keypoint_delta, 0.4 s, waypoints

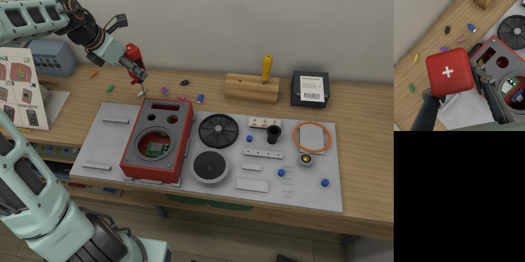R -241 612 660, 29 90 31, 73 0 -69, 41. Base. Camera 862, -7 82 57, 100 9 0

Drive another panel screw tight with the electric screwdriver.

R497491495513499494497498504 B500500500
